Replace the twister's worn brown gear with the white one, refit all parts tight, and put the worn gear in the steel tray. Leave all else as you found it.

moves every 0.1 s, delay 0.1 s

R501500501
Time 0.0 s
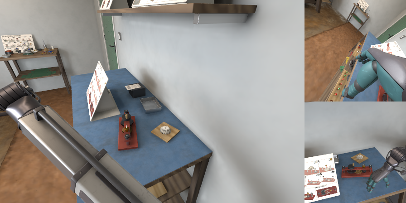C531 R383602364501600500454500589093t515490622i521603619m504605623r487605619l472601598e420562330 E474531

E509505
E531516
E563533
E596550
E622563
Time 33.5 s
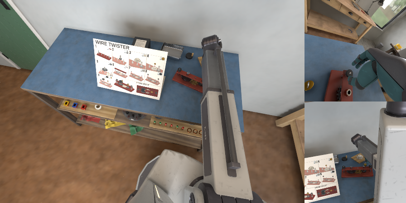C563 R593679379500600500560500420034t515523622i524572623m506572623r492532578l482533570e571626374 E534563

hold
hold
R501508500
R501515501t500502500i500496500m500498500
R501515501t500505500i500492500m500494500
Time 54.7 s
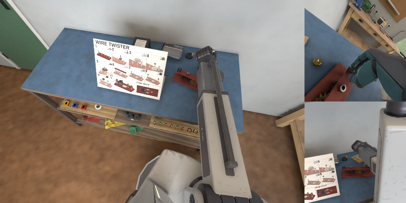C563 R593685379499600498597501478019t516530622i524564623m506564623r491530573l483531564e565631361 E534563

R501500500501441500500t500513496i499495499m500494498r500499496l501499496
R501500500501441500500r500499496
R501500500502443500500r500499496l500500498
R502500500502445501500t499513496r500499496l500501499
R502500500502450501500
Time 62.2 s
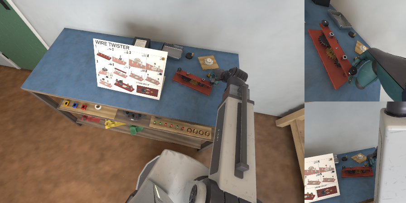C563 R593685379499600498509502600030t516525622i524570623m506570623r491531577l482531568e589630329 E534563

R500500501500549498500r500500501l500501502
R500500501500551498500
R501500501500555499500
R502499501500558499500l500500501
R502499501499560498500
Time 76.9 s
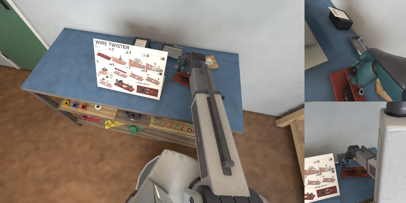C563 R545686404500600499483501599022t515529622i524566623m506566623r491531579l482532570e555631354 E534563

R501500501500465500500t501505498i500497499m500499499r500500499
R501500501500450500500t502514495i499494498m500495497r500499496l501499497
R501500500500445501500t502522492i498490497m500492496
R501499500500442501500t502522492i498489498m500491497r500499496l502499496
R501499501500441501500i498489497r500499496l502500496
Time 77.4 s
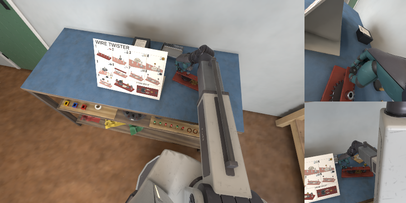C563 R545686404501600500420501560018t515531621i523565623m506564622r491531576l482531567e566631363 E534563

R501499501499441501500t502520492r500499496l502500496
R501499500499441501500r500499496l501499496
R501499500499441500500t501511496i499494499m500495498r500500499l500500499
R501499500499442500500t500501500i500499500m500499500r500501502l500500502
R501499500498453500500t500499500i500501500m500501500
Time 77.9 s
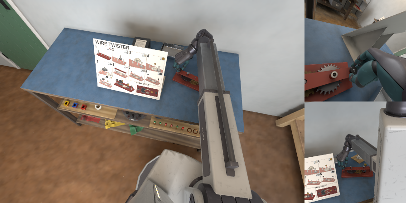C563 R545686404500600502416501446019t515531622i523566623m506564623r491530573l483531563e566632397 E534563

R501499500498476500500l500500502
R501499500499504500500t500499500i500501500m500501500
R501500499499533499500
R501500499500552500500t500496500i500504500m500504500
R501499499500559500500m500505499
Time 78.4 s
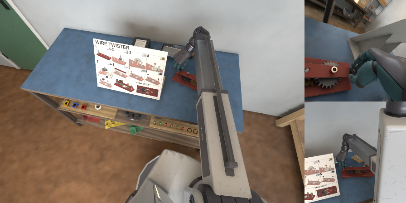C563 R545686404501600500410500456023t515529622i523567623m506566623r491531575l483531565e566632397 E534563

R501499500500559501500
R501499500501558501500t500498500m500501500r500500501l500501503
R501500499501559500500r500500502l499501504
R501500499501559500500m500500501r500500502l499501504
R500499499501558500500t500504500i500497500m500499500r500501502l499501504
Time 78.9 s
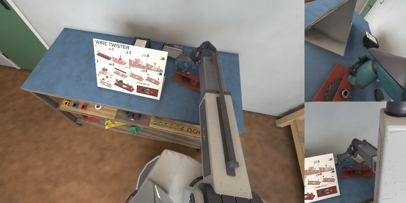C563 R545686404501600499420502561030t515525622i523571623m506570622r491531576l483531567e569631369 E534563

R501499499501556500500t500505500i500495500m500496500
R500499500502548500500m500495500
R500499501502527500500t500504500i500495500m500496500
Rt500501500i500495500m500496500
R501499501501501499500i500498500
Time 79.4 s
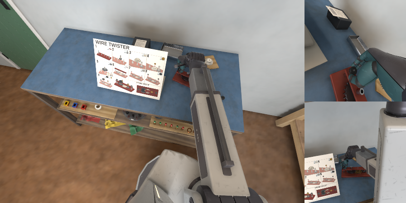C563 R545686404500600499485501599022t515529622i524566623m506565623r491532578l482532570e554631353 E534563

Rt501510497i499496499m500497499r500499498l501500499
Rt502519493i499492498m500493497r500499496l501499496
R501500500500494500500t502522492i499491497m500492496l502499496
R501500500500474500500t502519493m500493497r500499496l502499496
R501500500499455500500t502518494i499491498r500499496l502500496
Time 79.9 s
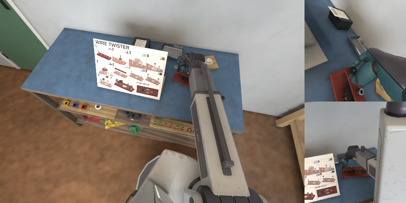C563 R545686404501600500476501597018t515531621i524564623m506563622r492531575l483531566e554631353 E534563

R501499501500445501500t502514495i499492498m500494498r500499496l501499496
R501499501500442501500t502515495i498491499m500493498r500499496l501499496
R501499500500441501500r500499496l500499496
R501499500499442501500t501515495r500499496
R501500500498441501500r500499496
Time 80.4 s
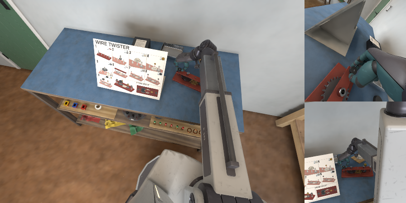C563 R545686404501600501404501529018t516531622i523565623m506563622r492529570l484530560e570631372 E534563

R501500500498441500500t501511496i499494498m500495498
R501499500499442500500t500504499i500498500m500498500r500500501
R501499500499445500500t501500500i500501500m500501500l500500501
R501499500498465500500
R502499499498491500500t500499500i500501500m500501500
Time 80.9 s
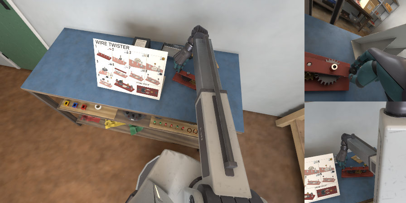C563 R545686404500600501426500433021t516529622i524566623m506564623r492529569l483530559e564632399 E534563

R502500499499522500500i500501500m500501500
R502500499500547500500t500497500i500503500m500503500
R501500499500558500500t500495500i500506500m500506500r500501503l500500502
R501500500500559500500t500496500i500505499m500506499l500501505
R501499500500559500500t499498500i500502499m500503500r499502506l500501507
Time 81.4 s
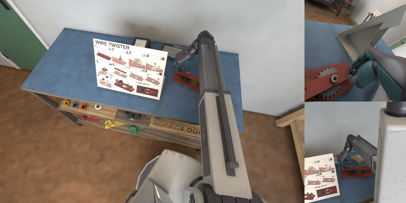C563 R545686404501600500400501490029t516526622i524571624m506570623r492529571l483530561e570632389 E534563

R501499499501559501500r499502505l499501507
R501500499501559500500i500499500m500499500r500501503l499501505
R501500499501558500500t500503500m500499500r500501502l499502505
R500499499501556500500t500505500i500496500m500495500
R500499499502553500500t500505500i500495500m500492500r500500501
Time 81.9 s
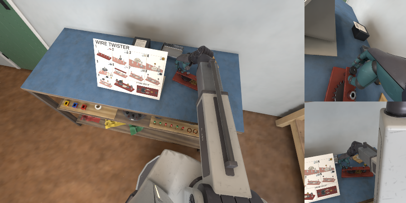C563 R546686404501600498446502584030t515526622i524571623m506571623r491531577l482532569e564631361 E534563

R500499500502536499500t500505500i500495500m500495500
R500499501502513499500t500504500i500495500m500495500
R501499501501485500500t500500499i500496500m500499500
R501500500500461500500t501506498i500498499m500497499r500500499l501500499
R501500500500449500500t501512496i499495499m500495498r500499496l501499496
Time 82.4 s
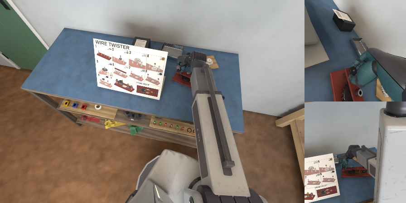C563 R545686404501600499466501594021t515529622i524565623m506564623r491531578l481532571e556631354 E534563

R501499500500444501500t501516495i499493498m500493497l502499496
R501499500500441501500r500499496l502499496
R501499501500441501500t501515495i499492498m499492497r500499496l502500496
R501499500499441501500r500499496l501500496
R501499500499441501500t501514495
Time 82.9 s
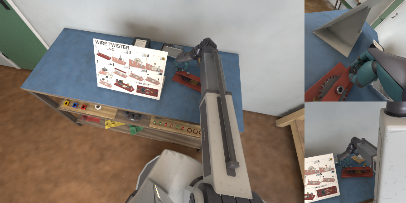C563 R545686404501600501401501516018t515531622i524565623m506563623r492530573l483531564e570631375 E534563

R501499500499441500500t500507498i499496499m500496499r500500499l500499500
R501499500499442500500t500499500i501500500m501500500r500501502l500500502
R501498500498457500500i500501500m501501500
R501499500498480500500t500499500i500501500m501501500
R501499500499510500500t500499500m500501500l500500501
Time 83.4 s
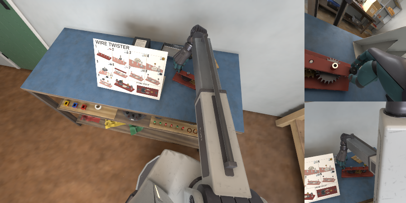C563 R545685404499600501428500431022t515529622i524566623m506565623r492531573l483531564e563632400 E534563

R501499499499538500500t500499500i500502500m500502500
R502500499500554500500t500496500i500504500m500504499
R501500500500558500500
R501499500500559500500i500501500l500500501
R501499500501559501500i500501500m500501500r500500502l500501503
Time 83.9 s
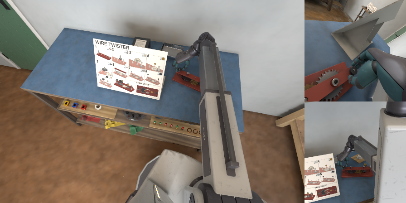C563 R545686404501600499400501503029t515525622i524570623m506569622r492531574l483531565e570632386 E534563

R501499499501559501500
R501500499501559500500t500501500i499500500m500501501r499501504l499501505
R500500499501558499500t500504500i500496500m500497500
R501499499502555499500t500505500i500495500m500496500l500501503
R500498500502543500500t500505500i500495500m500495500
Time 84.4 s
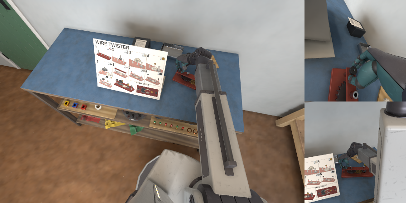C563 R545686404501600498457502590026t515527622i524568623m506569623r491532578l482532570e562631359 E534563

R500498500502522500500t500504500i500495500m500496500
Rt500499500i500499500m500496500
Rt500504499i500498500m500499500r500499499
R501500501t501510497i499495499m500497499r501499496l501500498
Rt501512496i499494498m500497498l501499496
R501500500500498500500r500499496l502499496
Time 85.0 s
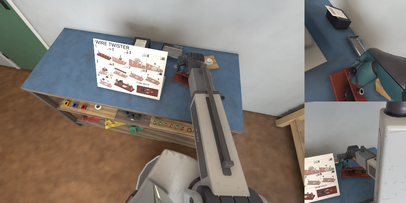C563 R545686404501600500485501599020t515529622i524565623m506564623r491531578l482532570e554631353 E534563

R501500500500480500500t502512497i499494499m500496499r500499496l501499496
R501500500500459500500t502512497i499493499m500495499r500499496l501499496
R501499501500447501500t502513496i499491498m499494498r500499496l501499496
R501500501500443501500t501514495m499493497r500499496l501500496
R501500501500442501500t501515495i498491498r500499496l501500497
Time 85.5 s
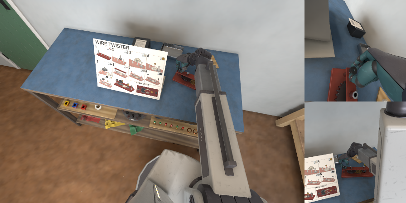C563 R545686404501600500438501579018t515531622i524564623m506564623r492530572l483530563e563631360 E534563

R501499500499441501500m500494498r500499496l500500497
R501499500499441501500r500499496
R501500500499441501500t501514495i499492498m500495498
R501499500499442500500t501506498i500496499m500497499r500500499
R501499500499443500500t501500500i501500500m500500499r500501502l500500501
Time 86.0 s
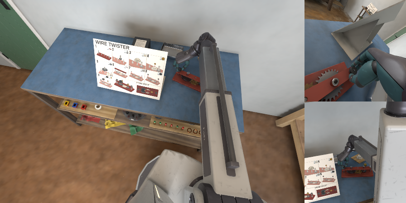C563 R545686404500600501404500470018t515531622i524564623m506563622r492528567l483530558e568631393 E534563

R501499500498459500500t500499500i500501500m500501500
R501499500498483500500t500499500
R501500499499513499500i499501500m500501500
R501500499500540499500t500498500i500502500m500502500
R502499499500555500500t500495500i500505500m500505500r500500501l500500502
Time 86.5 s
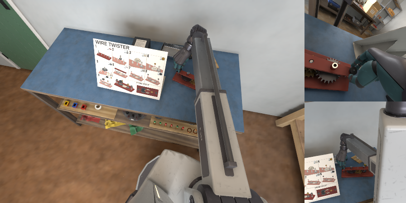C563 R545686404500600500422500437022t515529622i524566623m506565623r492529569l483530559e564632400 E534563

R502499500500558501500t500496500i500504500r500501503l500501506
R501500500500560501500r499501506l500500505
R500500500501560501500m501501500r499501506l499502508
R501499499501559500500r500501503
R501499499501559500500t500502500i500498500r500501503l499502506
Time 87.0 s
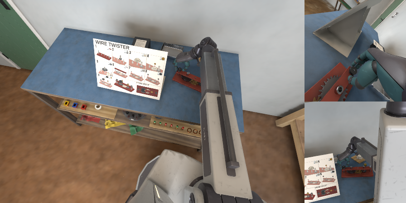C563 R545686404501600499407501537031t515525622i524571623m506570623r491530575l483531565e570631373 E534563

R501500499501557500500t500505500i500494500m500497500
R501500499501555499500t500505500i500493500m500496500
R500499500502542499500t500505500i500493499m500496500
R500498500502520500500t500504500i500498499m500496500
R501499500501493500500t500499500i500499500m500496501
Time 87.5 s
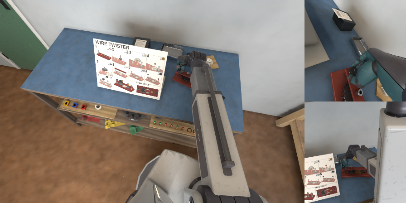C563 R546686404500600499480502598022t515529622i524565623m506567623r491531578l482532570e555631354 E534563

R501500500500468499500m500496500
R501500501500452500500t501507498i499496499m500499499r500500499l501500500
R501499501500445501500t501513496i499493498m500496497r500499496l501499497
R501499500500441501500t502517495i499491498m500494497l502499496
R501499500500441501500t501515495r500499496
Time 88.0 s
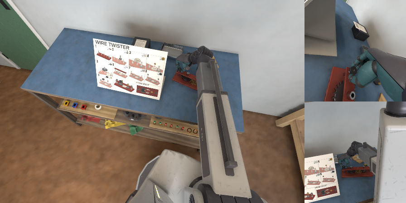C563 R545686404502600500429502570020t515530622i524566623m506564622r491531578l482532570e565631363 E534563

R501499500499442501500r500499496l502499496
R500499499499442501500i498491498r500499496l501499496
R501499499499441501500t501508498i499495499m500496499r500500498l501500499
R501499500499442500500t501501500i500499500m500499500r500500501l500501502
R501499500498451500500t501500500i501501500m500501500r500501503l500500503
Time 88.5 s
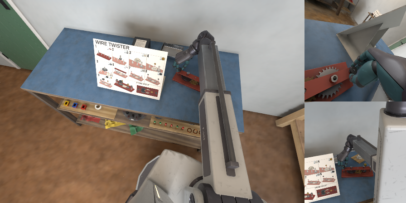C563 R545686404500600501405501468019t514531622i524565623m506564622r492530573l483531563e569631391 E534563

R501499500498473500500t501499500i500501500l500500502
R501499500499501500500i500502500m500501500
R501500499500531500500t500499500m500501500
R501500499500551500500t500496500i500504500m500504500
R501499499500559500500
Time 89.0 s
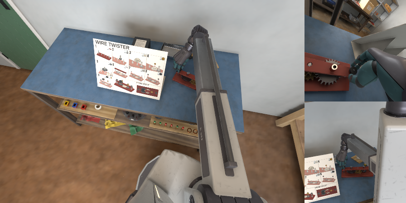C563 R545685404500600500417500445023t515529622i524567623m506566623r492531576l483531566e566632398 E534563

R501499500500560500500l500501501
R502499500501559501500t500498500r500500501l500501502
R501499500501559501500l500501503
R501500499501559500500r500500502l499501502
R501500499501559500500t500504500i499495500m500497500l499501503
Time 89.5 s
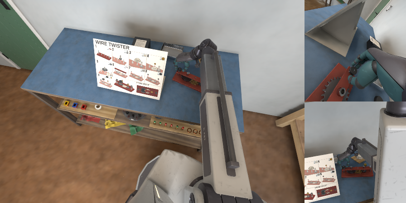C563 R545685404501600498413501549030t515525622i524571623m506570623r492531577l483532567e569631370 E534563

R501499500502557499500t500506500i499493500m500495500
R500499500502549499500i500493500m500495500
R500498501502529500500t500505500i500494499m500495500
R501498501502510500500t500502499i500497499m500500499
Rt501508497i499495499m500497499r500500498l501500499
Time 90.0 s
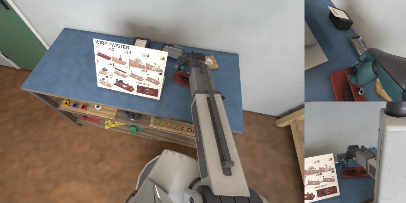C563 R545685404500600499483501599021t515529623i524565623m506565623r492531578l482532570e554631354 E534563

Rt502514495i499494499m500495498r500499496l501499496
R501500500500495500500t502514495i498493499l502499496
R501500500500476500500t501511497m500497499r500499496l502499496
R501500500500456500500r500499496l501500496
R501499501500446500500t501512496i499492498m500496498r500499496l501499496
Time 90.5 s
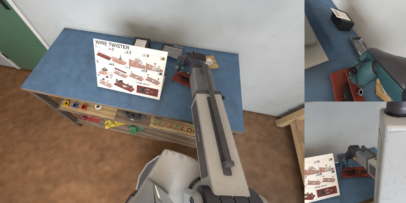C563 R545686404501600499470501595018t515531622i524564623m506564622r492530575l483531566e557631355 E534563

R501499501500443501500t501513495m500495498r500499496l501499496
R501499500500441501500t501515495i499491498m499494498r500499496l501500496
R502499500499442501500r500499496l500500497
R501499500499442501500r500499496l500500498
R501499500499441501500t501512496i499493498m500496498l500500499
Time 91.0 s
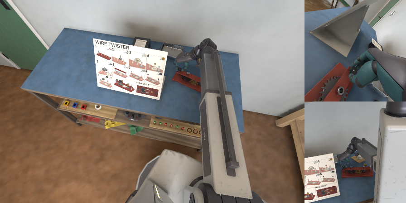C563 R545685404501600501402501521018t515531622i524564623m506564622r492528569l484531559e571631377 E534563

R501499500499441500500t500504499i500497500m500498500r500501500
R501499500498444500500t500499500i500501500m501500500r500501502l500500501
R501499500498464500500m500501500
R501499500499488500500t500499500i500501500r500500501
R501499499499519499500i500501500m500501500
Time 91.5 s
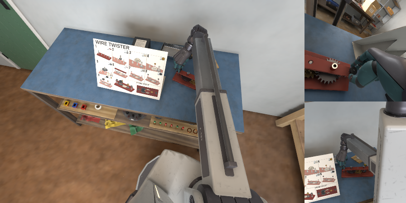C563 R545685404499600501427500431021t516529622i524566623m506565623r492529569l483531559e563632401 E534563

R501500500499545499500t500497500i500503500m500503500
R501500500500557500500t500496500i500504500m500505500
R501499499501559501500
R501499499501559501500m500502500r500501503l500500504
R501499500501558501500r499501506l499501507
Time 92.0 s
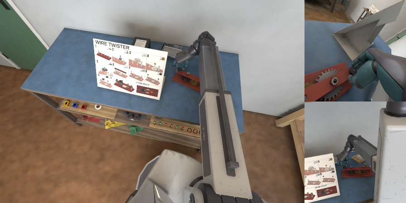C563 R545685404501600500400501499029t515526622i524569623m506570623r492529569l483531559e571631384 E534563

R501500500501558500500m501500500r499501503l500500506
R501500499501559500500t500502500i499495499r499502506l499502508
R501500499501557500500t500505500i499492499m501496500
R501499499501554500500m500496500r500501503
R500499500502538500500t500505500i500501500m500496500
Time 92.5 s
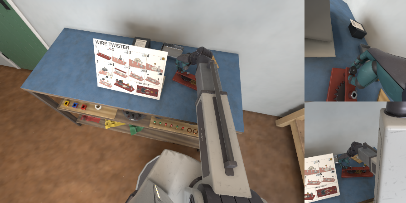C563 R546686404500600498462502592024t515528622i524566623m507568623r491531578l482532569e557631355 E534563

Rt500505500m500496500
R501499500501487499500t500499500m500496500
R501500500500463499500t500502499i500499500m499500500
R501500501500450500500t500508498i500496500m500498499r500500498l500500499
R501499501500444501500t501514496i499493499m500495498r500499496l501499496
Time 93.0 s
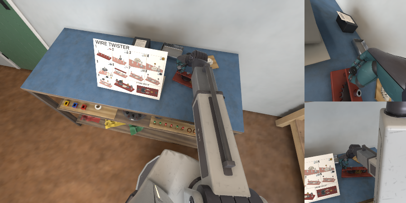C563 R545685404501600499459501591022t515529622i524567623m506565623r491531579l482532570e559631356 E534563

R501499501500442501500t501516494i499493498m500493497
R501499501500441501500i499493498r500499496l502499496
R501499500499441501500t502516494i499492498m500493497r500499496l501500496
R500499500499441501500t502515495m500493498r500499496l501500496
R500499500499441500500t501508498i499496499m500496499r500500499l500500499
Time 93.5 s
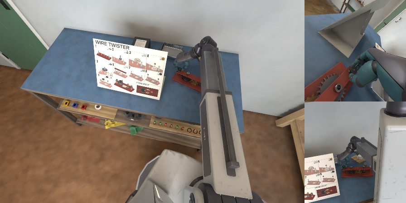C563 R545685404501600501400501508018t515531622i524566623m506564622r491530574l483531564e571631381 E534563

R501499499499442500500t500499500i500501500m499500500r500501502l500500502
R501499499498455500500m500501500
R501499500498478500500i500501500l500500502
R501499500499508500500t500500499i500501500m501501500
R501499499500536500500t500499500i500501500m500501500l500500501
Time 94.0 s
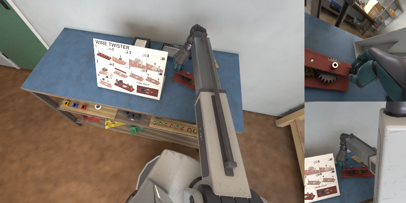C563 R545685404500600500429500430022t515529622i524567623m506565623r491531575l483531565e563631401 E534563

R501499499500553500500t500497500i500503500m500503499
R501499500500558500500t500497500
R501500500500560501500t500497500i500501500l500500501
R501500500501559501500t500498500m500502500r500500502l500501502
R501499499501560501500m500502501l500500503
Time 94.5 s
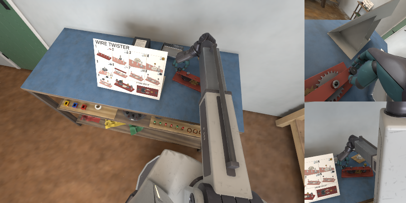C563 R545685404501600499401501511028t515526622i524570623m506569622r491531575l483531565e571631381 E534563

R501499499501559500500i500501500r500500502l500500504
R501499499501558500500t500504500i500498500m500498501l499501504
R501499500502557500500t500505500i500497500m500496500
R500499500502547500500i500495500m500495500
R500498501502525500500t500504500m500495500
